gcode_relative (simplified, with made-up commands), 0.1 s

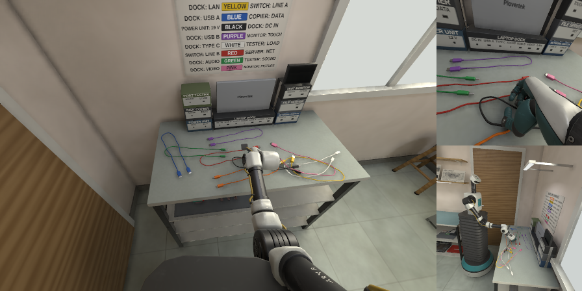R 620 -125 809, 14 41 -90, 94 -33 -1, 7, tips 17 31 107, 18 62 107, 6 43 74, -10 40 66, -22 39 60. Base. Head 1 46. Camera 78 -1 1499, 68 2 -73, 2 -100 0

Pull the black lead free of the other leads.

G91 G1 X0.0 Y0.0 Z0.0 A0.0 B0.0 C0.0 S6.7
